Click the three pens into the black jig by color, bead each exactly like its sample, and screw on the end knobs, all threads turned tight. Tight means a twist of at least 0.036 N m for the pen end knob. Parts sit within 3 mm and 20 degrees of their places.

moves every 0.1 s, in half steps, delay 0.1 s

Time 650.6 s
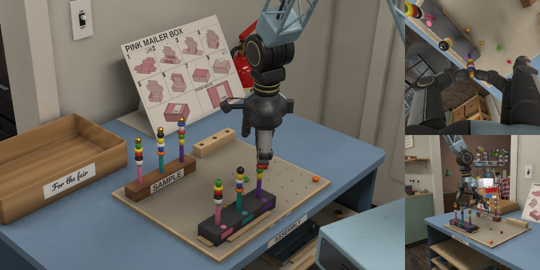C530 R538695563500600508497492600009t500482656i530602674m500514660r470595676e569530498

R500500500t500501500i500501500m500499500
Rt500499500m500501500
R500496500500496500500
R499476503501482502500t500499500
R497458506501466502500t500499500m500500499
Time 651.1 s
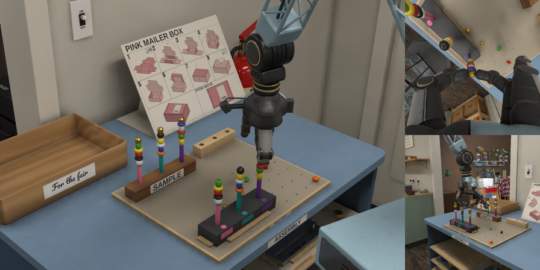C530 R538694563500600508494492599012t500480657i530601675m500516660r470595676e569530498

R496456509503448501500t500495500i500506497m500505500r500505498
R492468509503434501500i500508495m500507500r500515492
R489478513503428501500t500496501i500513491r500517491
R489482513501428502500i500516488r500516490
R491482512501428502500i500511492r500514490
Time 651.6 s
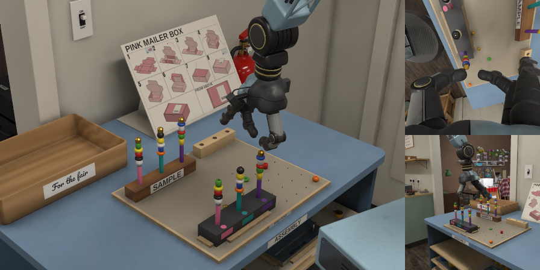C530 R536686565495599509451489586021t500476657i530608670m500521660r470607670e580526498

R489484513501426502500i500511491r500512491e532498521
R490486515502426503500i500507494r500509493
R490488515502428503500i500505496r500505496
R490490515500428504500i500505496
R490494515499428503500
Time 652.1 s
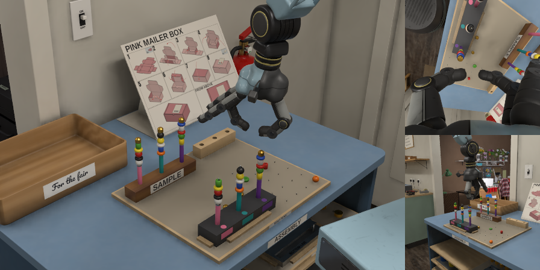C530 R533681569488599505406487532024t500475657i530622659m500522660r470623658e589526504

R488500516499426503500i500501499r500501499
R487508517499426503500i500501499
R485518518498428504500
R487534517498430504500
R487564517499438503500
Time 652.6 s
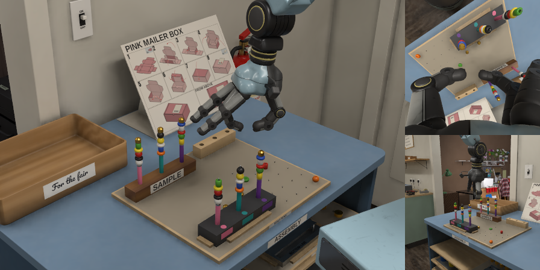C530 R530683572486599494407485467024t500475657i530623658m500522660r470624657e595530516

R489592513499448503500
R494612506499470503500
R499618503
R501618497
R499612498
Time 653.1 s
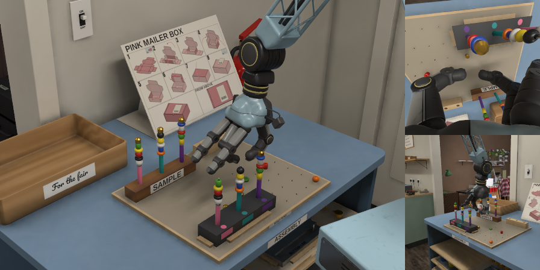C530 R528706575487598489422483440024t500475657i530623658m500522660r470625657e592546537

R500590500502500499500
R502562499
R502530499
hold
R500500500
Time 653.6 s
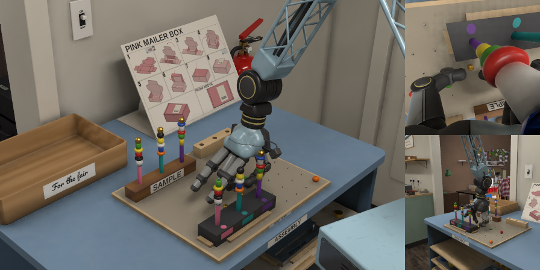C530 R528726574487599489421483440024t500475657i530623658m500522660r470625657e586558548

hold
R500500500
hold
R500506500
R500518500
R500526500
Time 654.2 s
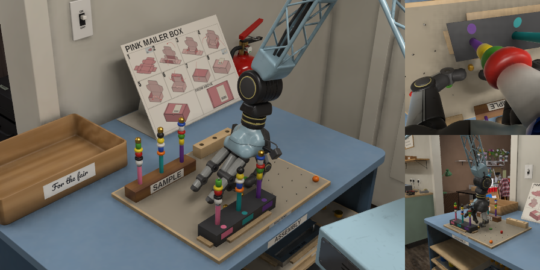C530 R528727574487599490421483440024t500475657i530623658m500522660r470625657e585559548

R500526500
R499518498
hold
R500502500
hold
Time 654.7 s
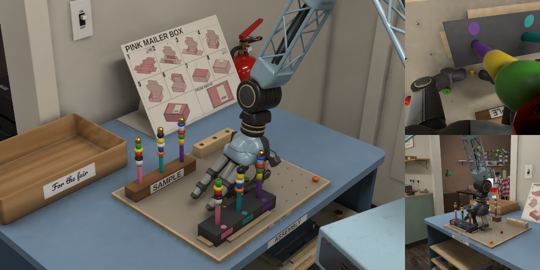C530 R528732574487599490421483440023t500475657i530623658m500522660r470625657e584562550

Rt500500501
Rt500503501m500497500
Rt500504501m500495500
hold
Rt500504500m500495500
Rt500503500m500495500
Rt500503500m500495500
